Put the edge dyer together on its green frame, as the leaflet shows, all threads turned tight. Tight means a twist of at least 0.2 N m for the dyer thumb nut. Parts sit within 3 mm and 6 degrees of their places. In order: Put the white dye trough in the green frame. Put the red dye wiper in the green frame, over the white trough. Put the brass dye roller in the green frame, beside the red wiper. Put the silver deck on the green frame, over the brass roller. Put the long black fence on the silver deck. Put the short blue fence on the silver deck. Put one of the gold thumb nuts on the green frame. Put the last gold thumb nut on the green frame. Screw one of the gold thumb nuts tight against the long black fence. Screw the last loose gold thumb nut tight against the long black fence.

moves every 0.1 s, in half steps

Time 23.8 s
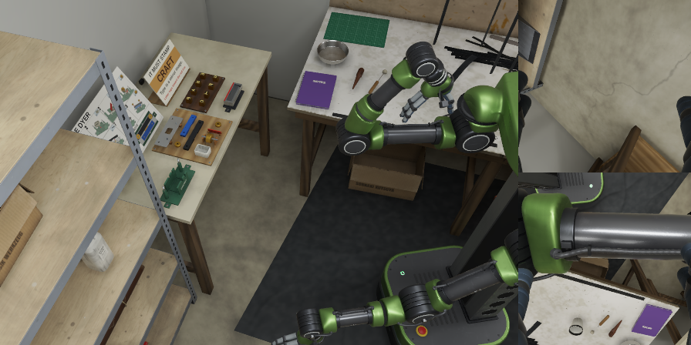C554 R611786510500600500401500486126t500425646i512574647m488574647e556808507 L505939378453588494587548512126t500575645i512426647m488426647e602875391

R502502501 L502500501
R502500501 L502498501
R502492501e500490500 L502492501e498490499
R503482499e500480500 L500482500e498480499
R503470499e500468500 L500470500e498466499
R504460499e500458500 L500460500e498456499
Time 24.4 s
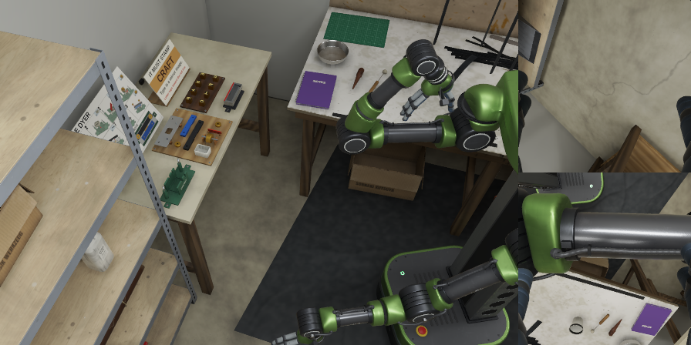C554 R611784510500600500401500486126t500425646i512574647m488574647e556805507 L505936378453588494587548512126t500575645i512426647m488426647e602873391

R504450501e500448500 L502448501e500450500
R504440501e500438500 L502438501e500446500
R502436501e500434500 L503434499e500444500
R502436501e500434500 L503436499e500444500
R503442499e500440500 L503440499e500444500
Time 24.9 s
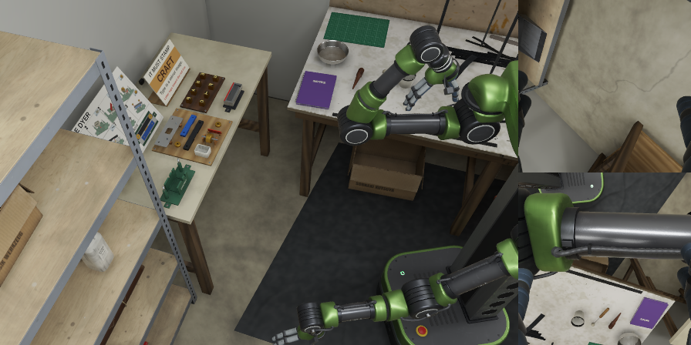C554 R611773510500600500401500486126t500425646i512574647m488574647e556793507 L505926378453588494587548512126t500575645i512426647m488426647e602862391

R503444499e500442500 L502444501e500444500
R503448499e500446500 L500448500e498442499
R502448501e500446500 L500446500e498442499
R502450501e500448500 L500446500e498442499
R502446501e500444500 L502444501e500444500
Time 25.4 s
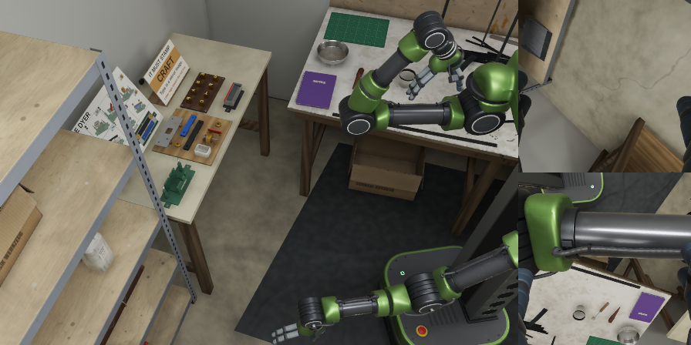C554 R611761510500600500401500486126t500425646i512574647m488574647e556782507 L505913378453588494587548512126t500575645i512426647m488426647e602851391

R504446501e500444500 L502446501e500444500
R504446499e500444500 L502446501e500444500
R504448499e500446500 L502448501e500444500
R503446499e500444500 L502444501e500444500
R502448501e500446500 L502446501e500444500
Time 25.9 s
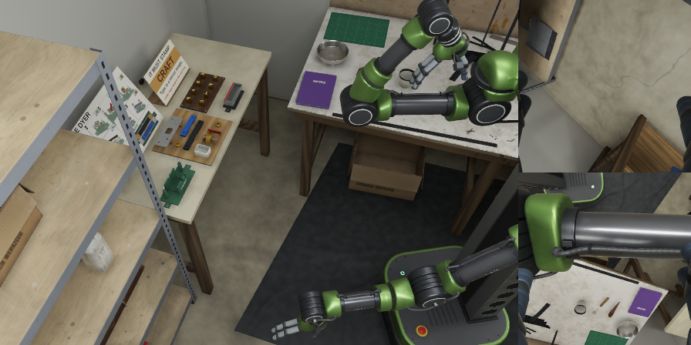C554 R611750510500600500401500486126t500425646i512574647m488574647e556771507 L505902378453588494587548512126t500575645i512426647m488426647e602840391

R502448501e500446500 L502446501e498444499
R502446501e500444500 L502446501e498444499
R502448501e500446500 L500446500e498444499
R503446499e500444500 L501446498e498444499
R504450499e500448500 L501448498e498444499
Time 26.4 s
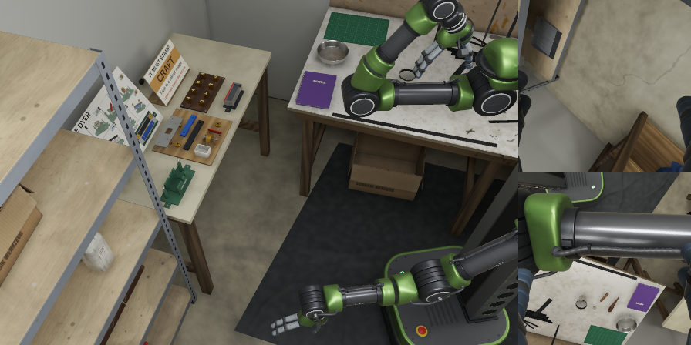C554 R611739510500600500401500486126t500425646i512574647m488574647e556761507 L505891378453588494587548512126t500575645i512426647m488426647e602829391

R504450499e500446500 L503448499e500444500
R504448501e500446500 L502446501e500444500
R502446501e500444500 L502444501e500444500
R502446501e500444500 L502446501e500444500
R502446501e500444500 L502446501e500444500
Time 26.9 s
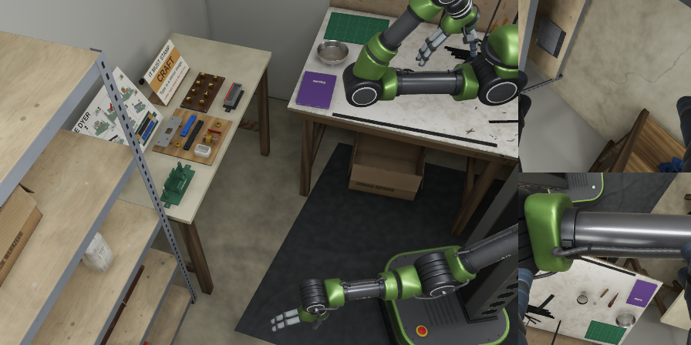C554 R611729510500600500401500486126t500425646i512574647m488574647e556750507 L505882378453588494587548512126t500575645i512426647m488426647e602819391

R504448499e500444500 L502448501e500444500
R504450499e500446500 L502448501e498444499
R504454499e500452500 L502454501e498444499
R502462501e500462500 L502462501e498446499
R502474501 L502472501e498460499
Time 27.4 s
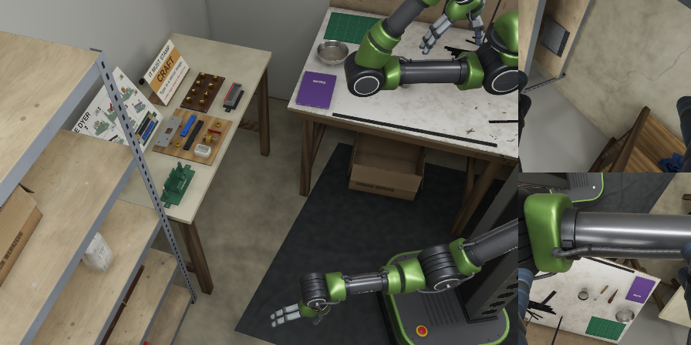C554 R611718510500600500401500486126t500425646i512574647m488574647e556740507 L505871378453588494587548512126t500575645i512426647m488426647e602808391

R502486501 Le498476499
hold
hold
hold
R502488494496496492500t500503500i500497500m500497500 L501500504499504502500t500497500i500504500m500504500
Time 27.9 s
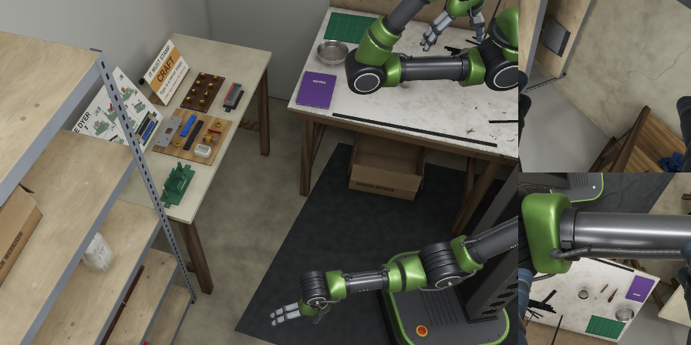C554 R611716510500600500401500486126t500425646i512574647m488574647e556738507 L505869378453588494587548512126t500575645i512426647m488426647e602805391

R498476489494492481500t500512500i500489500m500489500 L500500511501510503500t500488500i500512500m500512500
R493454478487486464500i500488500m500488500 L501502522500520506500t500488500i500512500m500512500
R486438467482482449500t500511499i500489499m500489499 L499502532502528507500t500489500i500511500m500511500
R479418457475478432500t500511499i500490499m500490499 L502504543500536511500t500489500i500511500m500511500
R472404448471476420500t500511500i500489500m500489500 L503502550502542511500t500489500i500511500m500511500
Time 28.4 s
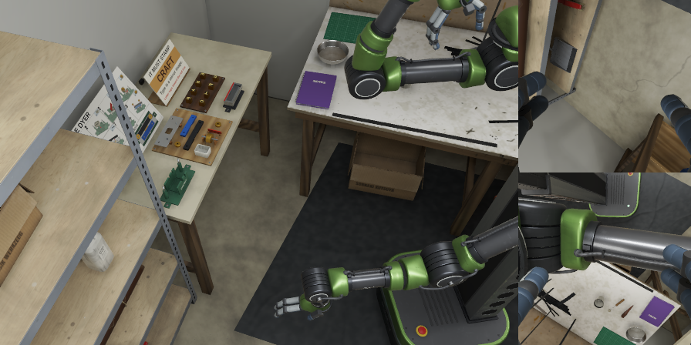C554 R609705505531595491407528474098t500442645i512557646m488557646e556740505 L505869384448586502586552498098t500558646i512443647m488443647e604807392

R466396439466478411500t500512500i500488500m500488500 L508502556502546513500t500489500i500511500m500511500
R460396435463482406500t500513500i500487500m500487500 L510502556502548513500t500489500i500511500m500511500
R450396431462488404500t500512500i500488500m500488500 L513502558500550513500t500489500i500511500m500511500
R442400431463492402500t500512500i500488500m500488500 L516502557500550513500t500498500i500502500m500502500
R431402427465498403500t500512500i500488500m500488500 L518500557498550512500t500488499i500509499m500509499
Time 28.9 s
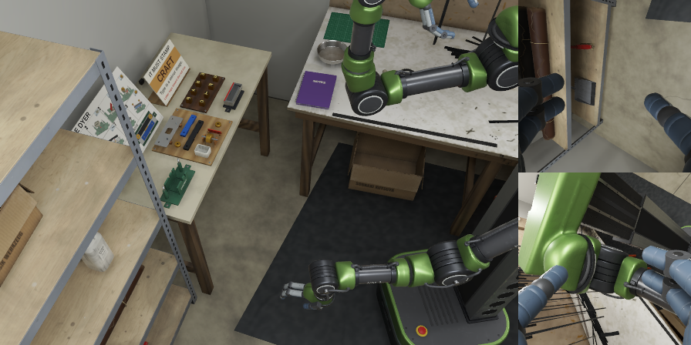C554 R601683491582553478444568453063t500460645i512539647m488539647e558750498 L507869395445581521576559471072t500545646i512456647m488456647e610812395

R419408422465504403500t500512500i500488500m500488500 L520500556498550512500t500500499i500501500m500501500
R407414416469512402500t500512500i500488500m500488500 L526500554496550511500t500488498i500510499m500510499
R394424411472518401500t500512500i500488500m500488500 L529500551496550511500t500501500i500501500m500501500
R379438406476524400500t500504499i500497499m500497499 L531500551496550511500
R367452404480530402500t500513497i500490498m500490498 L533500550496550511500
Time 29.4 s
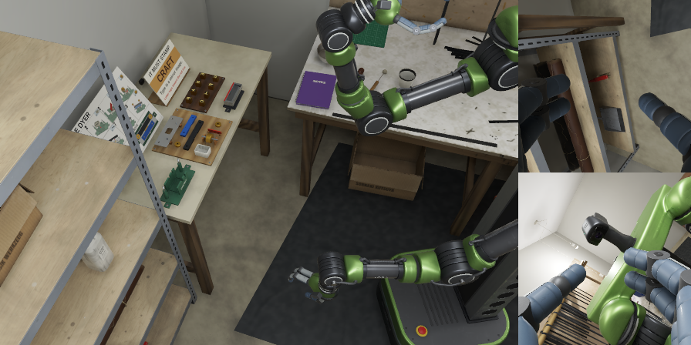C554 R580665474593485465490579440034t500475645i512525646m488525646e562764491 L512869406449578537556563446061t500540645i512461646m488461646e616816398

R355472400488536402500t500502500i500499500m500499500 L536500549494550511500i500498500m500498500
R348492395494540404500t500511497i500491498m500491498 L537500545492548510500
R343518393500544404500t500498501i500500501m500500501 L540500544492548510500
R341540392505546408500t500505499i500496499m500496499 L543500541492548510500
R344566396512546413500t500495502i500502501m500502501 L544500539492550510500
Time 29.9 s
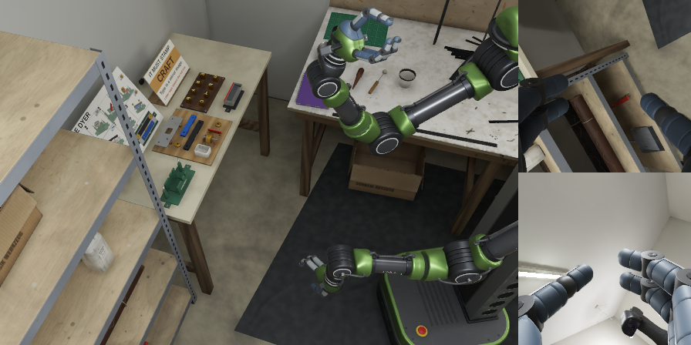C554 R548665453552434445523572435021t500482644i512520645m488520645e571782487 L519869415458577549531563428064t500541645i512460646m488460646e623820400

R349588400517546417500 L545500535490550509500
R360610404524546421500i500502501m500502501 L546500533490550509500
R371628410529546425500 L548502532488548509500
R386644419534544429500 L549502528488548509500
R399658426539542433500 L550502526488548509500
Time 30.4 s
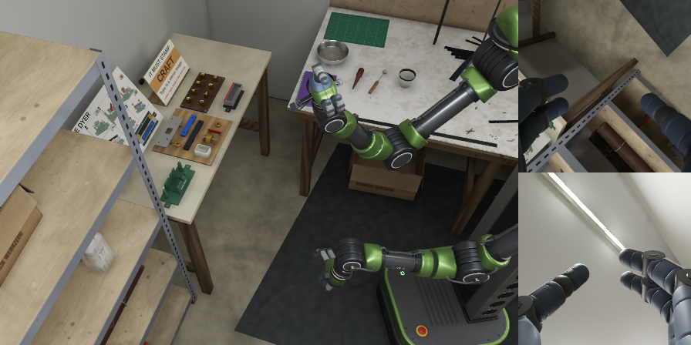C554 R521684435500431428539566436027t500478645i512521646m488521646e584798485 L528869421470578555504559419064t500541645i512460646m488460646e630823401

R415672436542538436500 L549500524486548510500
R427680442543536439500 L550500520486548510500
R443690452546534442500 L551500518486548510500
R457694459547530445500 L550500516484548509500
R473702467550526448500 L551502512484548509500
